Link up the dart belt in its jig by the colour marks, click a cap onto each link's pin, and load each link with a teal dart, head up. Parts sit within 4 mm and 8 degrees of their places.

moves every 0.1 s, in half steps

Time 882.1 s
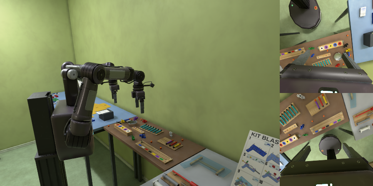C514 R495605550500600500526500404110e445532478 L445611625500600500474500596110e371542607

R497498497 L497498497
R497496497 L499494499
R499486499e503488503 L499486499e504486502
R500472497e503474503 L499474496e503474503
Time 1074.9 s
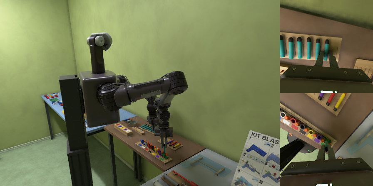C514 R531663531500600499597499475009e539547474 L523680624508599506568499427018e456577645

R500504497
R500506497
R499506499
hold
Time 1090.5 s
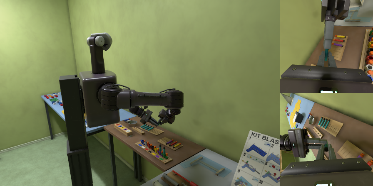C514 R530649594455569556582558493012e538571485 L527654597579558481454536419010e424571652

hold
L499498499500500500508
hold
hold
hold
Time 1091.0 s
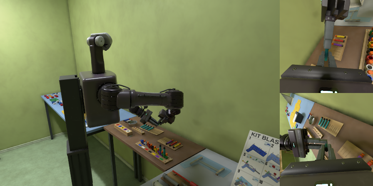C514 R529649594455570556581558493010e538571485 L527654597579558480454536419018e424571652

hold
hold
R499498496
R501496483497500497500 L489492502
R500494467490500493500e503474489 L478488509499496501500
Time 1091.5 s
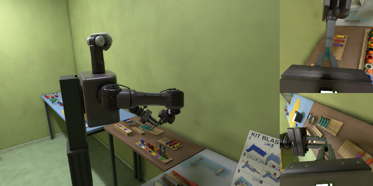C514 R530649591456571555582556492010e538570484 L526653598579558481454536419019e423570652

R491500437479500484500e508458479 L478496523494482511500
R479508413468500475500e505446476 L483510535488466522500
R473514394459500467500 L485522546485454531500
R472516384455500466500 L487528553482448536500
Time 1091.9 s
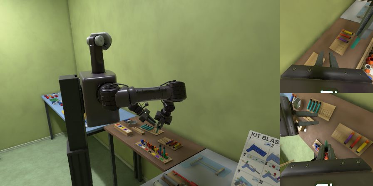C514 R525651572473590535592535481010e540559479 L522656606571571495474520406019e420568652

R472516381452500466500 L486530556480446537500
R473512386455498466500e492452527 L486528556482444536500
R477510401462498470500e490458534 L482526554482444536500
R483508423470500476500 L479526554480444537500
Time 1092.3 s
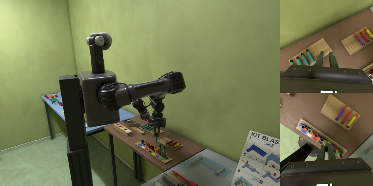C514 R521654549496600505597505475010e538549482 L519662619548587508512503401019e427568652

R489516459482500487500 L480526552480444537500
R495526486 L480526549480444537500
R499526496 L481524547482446536500
R499518499 L481522545483448535500e558500490
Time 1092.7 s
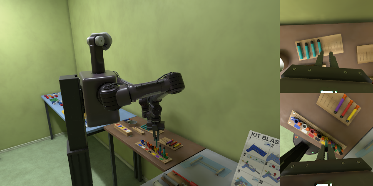C514 R520659546500600500597500475010e538550485 L515668630519598508551497414019e438568651

R499510499 L483518535486456529500
R497504497 L486514526489468521500
L491518514492482512500
L497522503
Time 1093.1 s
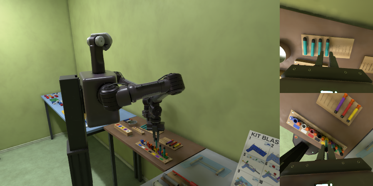C514 R520660546500600500597500475010e538551486 L513672636505600503568499427019e445569650

R499500499 L499520496
L499514499
L499506499
hold
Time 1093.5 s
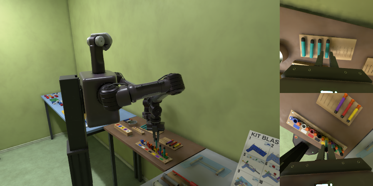C514 R520660546500600500597500475010e538551486 L513676636504600503568499427019e447570649

hold
hold
R500500497494500503500 L502508496
R500502497489500502500 L502518493
R499506499 L499522496
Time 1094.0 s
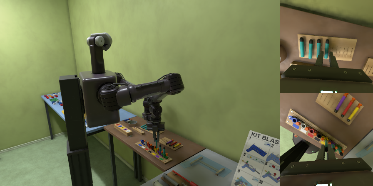C514 R520660546499600496597500475010e538552488 L513678635504600503568499426019e448571649

R499508499 L499520499
R497506497
R497504497
R499504499
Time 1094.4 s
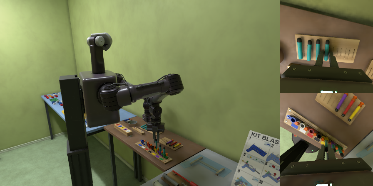C514 R520662546499600495597500475010e537553489 L513681635504600503568499427019e448573648

R500504500 L499500499
R500502500
R500502500
R499504499
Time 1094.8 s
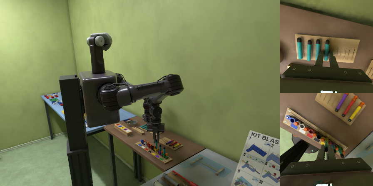C514 R520663546499600495597500475010e537553490 L513681635504600503568499427019e448573648

R499506496
R499506496
R499504499
R499502499
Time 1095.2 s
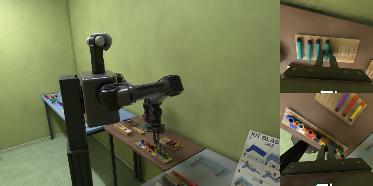C514 R520664546499600495597500475010e537554490 L513681635504600503568499427019e448573648

hold
hold
R499508499
R499516499
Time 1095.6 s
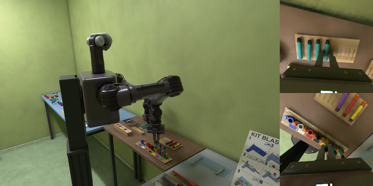C514 R520665546499600495597500475010e537555490 L513681635504600503568499427019e448573648

R499518499e498508510
R500514497500500500515 L499498499501500499497
R499508499
hold
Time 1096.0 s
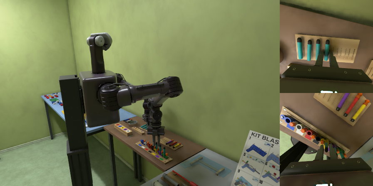C514 R520668546499600495597500475024e537556492 L513681635505600503568499427016e448573648

hold
L500500497500500500497
hold
L500500497500500500497
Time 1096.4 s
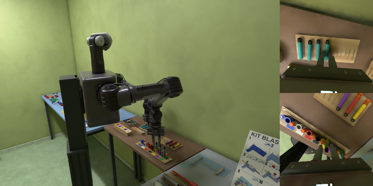C514 R520668546499600495597500475025e537556492 L513681635504600503568499427013e448573648

hold
R500496497 L500496497
R500484497 L500482497
R500470500 L499466496501502499500
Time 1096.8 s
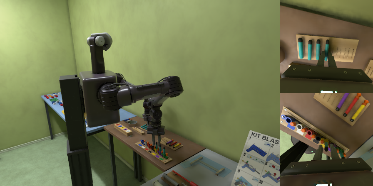C514 R520666546499600495597500475025e537556491 L513678635504600503568499426011e448572649

R501458516507500505500 L502460485506518489500
R504452534515500511500 L507460475514534479497
R510456561527500521500 L511464462517546471500
R516462586537502528500e508510465 L516468455520556465500
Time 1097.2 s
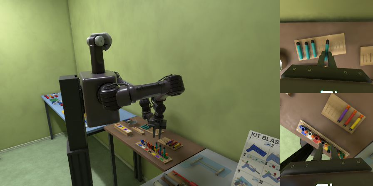C514 R522657557487599510596515476025e538553486 L515670629523597509544498410010e441569651

R520466596541502530500e507520475 L516468453521560464508
R520464598541502530500 L515468451523560463500
R519464597543502531500 L513466450521558461508
R519462594543502531500 L512466448520558463500
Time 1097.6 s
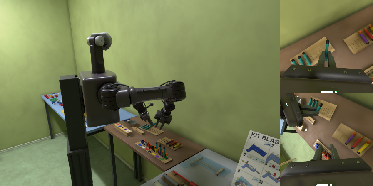C514 R526650577468588536590540482025e539559482 L519664620550586509506507400009e428568652

R518466584539500527500 L513466447521560464500
R516470570532500523500 L513464447521560464508
R511478550523502517500 L511466449520556465500
R504484531515502511500 L509472454517550468500
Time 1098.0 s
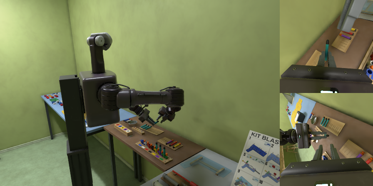C514 R529643593453569555580559494025e539568484 L522656607573568492464528411009e418568652

R501492513508502506500 L506478465512536475500
L502484476509524483500
L501492486
L499498496501504499500
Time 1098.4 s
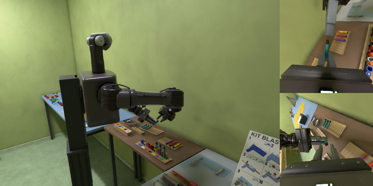C514 R529643595452567557579561495025e538570485 L523654603578561484455537419010e417569651

hold
R499498499
hold
hold
L500498497
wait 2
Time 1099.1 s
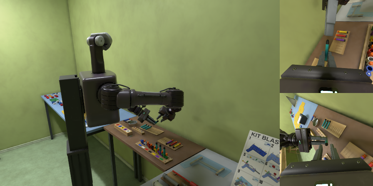C514 R529643595452567557579561495025e538569485 L523654603578561484454537419010e417569651

R494504503
R488512508
R484520515500500497500
R482522519
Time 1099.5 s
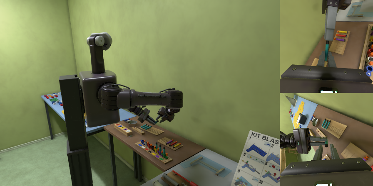C514 R528645597453567557580560495025e538571487 L523654603578561484454537419010e417569651

R484520515e496506528
R488514511499500499497e495502524
R494504505499500499496
hold
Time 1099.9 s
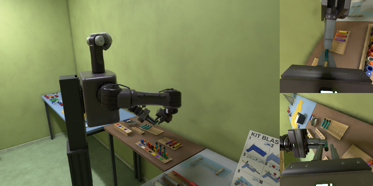C514 R525649600453568557580559495021e537572491 L523654604578561484454537419010e417569651

R499498496501500499497
R499498496
R499498499501500501497
R499498499
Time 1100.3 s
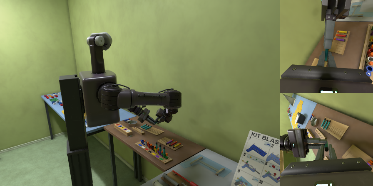C514 R525649600453568557580559495015e537572491 L523654603578561484454537419010e417569651

R497498497500500500497
hold
R497498497500500500497
hold
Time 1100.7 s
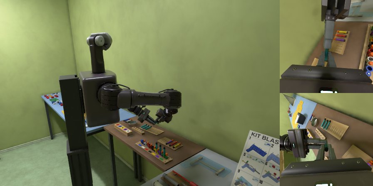C514 R525649600453568557580560495011e537572490 L523654603578561484454537419010e417569651

hold
L499498499500498500510
L499498499500498500509
hold
hold
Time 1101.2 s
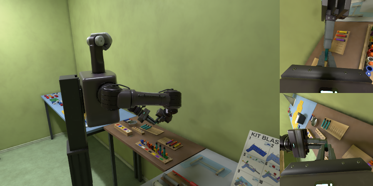C514 R525649600453568557580560495011e537572491 L523654603578561484455537419012e417569651

hold
R500498497
L497498497
R502494487499500499500 L487492501
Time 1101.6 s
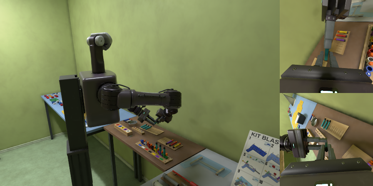C514 R525649600453568557580560495010e537572491 L522653603578561484455537419019e417569651

R501490475495500494500 L477486508500498503500
R493496457485500487500 L478496520494484511500
R483508437477500481500 L485510533488466519500
R476512421468500475500e508450488 L487522545485454528500
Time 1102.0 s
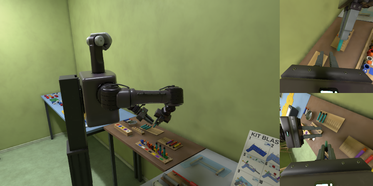C514 R523649589462580547586549487010e538567486 L518654609573568493466527410019e412567651

R477514410463500472500 L487528553482448533500
R474512404460500469500 L485528555480444535500e538496506
R473512403460500469500 L482528554480444535500e549492506
R474510407462500470500 L482526554480444535500
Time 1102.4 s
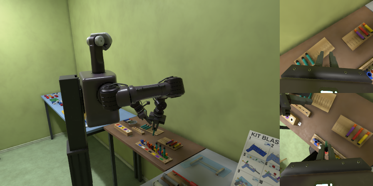C514 R519652571481595525594525478010e539555485 L515660620556583506497509400019e419566652

R475510411463500472500 L480526552480444535500
R480506426470500476500 L480526549480444535500
R485506443475498482500e489480535 L478528547480444535500
R491516467486500491500e490496531 L480526546480446535500
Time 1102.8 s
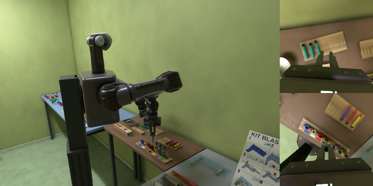C514 R515654554499600501597501475010e537550491 L510667633525596509543498410019e430566652

R496526490 L483522543482448533500
R497526497500500500500 L486518535485456528500
R499516499 L486514524489468521500
R497508497 L490518512495484513500
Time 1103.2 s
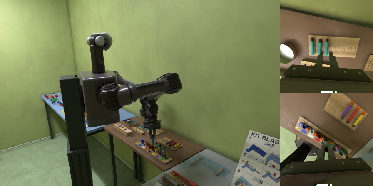C514 R515659554500600500597500474010e536552493 L508671640506600504566499425019e439567651

R497504497 L496522501
L499520499501500499500
L499512499
R499500499 L499506499
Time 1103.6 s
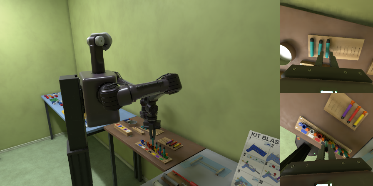C514 R514660554500600500597500474010e536553493 L507675641504600503568500426019e441569651

L500502497500500500500
hold
hold
hold
R499504496499500499500 L502506496
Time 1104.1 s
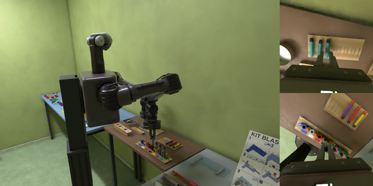C514 R514660554500600500597500474010e536553494 L508676641504600503568500426019e442569651

R499510496 L503516494
R499510499 L502522496
R499506499 L499520496
R499504499 L497510497
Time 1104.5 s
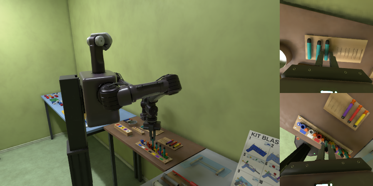C514 R514662554500600500597500474010e536554495 L508680640504600503568500426019e443571650

R499504499 L499502499
hold
R499502499
R500504500
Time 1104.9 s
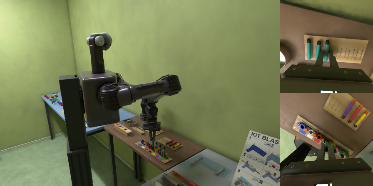C514 R514663554500600500597500474010e536555495 L508681640504600503568499426019e444571650

R499506499
R497506497
R500504497
R500502497
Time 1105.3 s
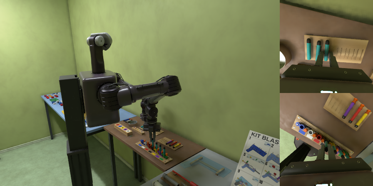C514 R514664554500600500597499475010e536555495 L508681640504600503568499426019e444571650

hold
hold
hold
R499508499
R499516499
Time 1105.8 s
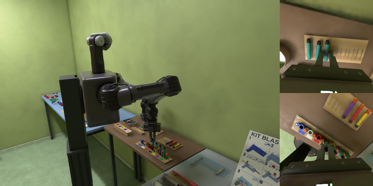C514 R514665554500600500597500474010e536556495 L508681640504600503568499426019e444571650

R499518499
R499514499500500500515 L499500499500500500497
R499508499
hold
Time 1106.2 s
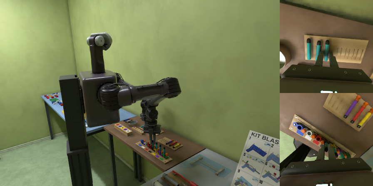C514 R514668554500600500597500474016e536558496 L508681640504600503568499426019e444571650

L499498499501500499496
hold
L499500496500500500497
hold
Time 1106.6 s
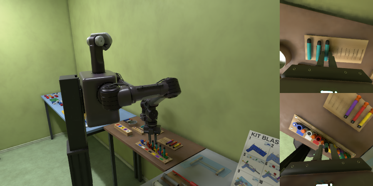C514 R514668554500600499597500474025e536558496 L508681640504600503568500427012e443571650

R500498497 L499500496500500500497
hold
hold
R499496499 L500496497
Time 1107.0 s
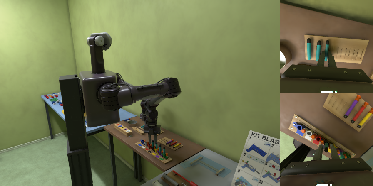C514 R514668554500600500597500474025e536558496 L508681640504600503568500427010e443571650

R499482499 L500482497
R500464503501500501500e502476493 L499466496500502497500
R505452526511500509500e504474483 L503460486506516489500
R511448556523500519500 L507460475514534479500
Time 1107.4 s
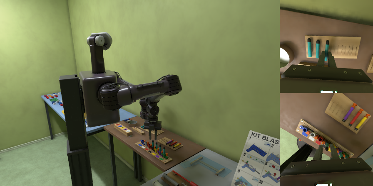C514 R515662557497600503597503474025e536554494 L509675639508600505564498423010e440569651

R518452584534500528500 L511464465518548472500
R521458603542500534500 L516468458520556465500
R522458613547500536500e506538480 L515468454520558463500
R524456611547500536500e502540496 L512468454521558464500
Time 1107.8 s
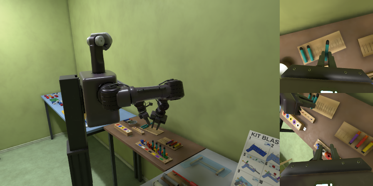C514 R520651582470589535591538482025e538559487 L512667629539592510523501403010e427567652

R521456603544500536500 L513466452523560463500
R518462590540500531500 L513466450521560461500
R514472566529500522500 L512466448520560463500
R508480541519500515500 L512464448521560464500
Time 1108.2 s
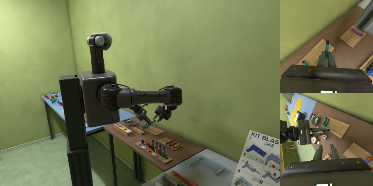C514 R524643599453569555581559494025e538568490 L515659619565576501481517403010e414566651

R502490520 L510466452520556465500
L507470455517548468500
L504478466514536476500
L502486479511524485500
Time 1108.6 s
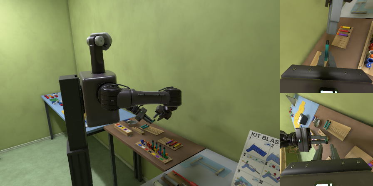C514 R524643601452567557580560495025e537570491 L517654611576563487458534416010e409566650

L502492487505512493500
L500498494500504497500
hold
hold
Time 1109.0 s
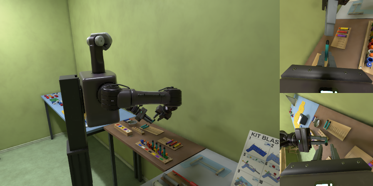C514 R524643601452567557580560495025e537570491 L517654610578561484454537419010e409566650

R494504503
R490510509
R484518515
R482524519500502497500
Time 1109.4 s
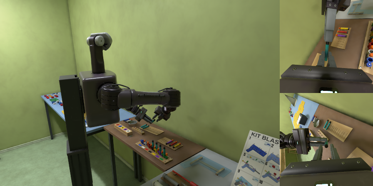C514 R522646604453567557580560495025e536571493 L517654610578561484454537419010e409566650

R482522516
R488514511499500499497
R493504504500500500496
hold
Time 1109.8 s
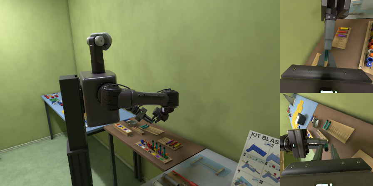C514 R520649607453568557580559494021e535574496 L517654610578561484455537419010e409566650

R497498497
R497498497500500500497
hold
R499498499500500500497
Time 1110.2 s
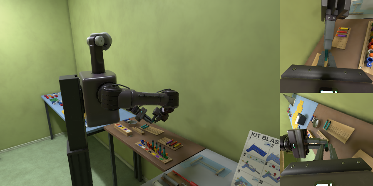C514 R519649607453568557580560494015e535574496 L517654610578561484454537419010e409566650

hold
R499498496501500499497
hold
R497498497500500500497
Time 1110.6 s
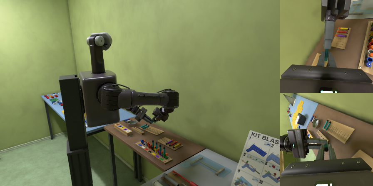C514 R520649607454568557580559495013e535574496 L517654610578561484454537419010e409566650

hold
L499498499500500500508
hold
hold
hold
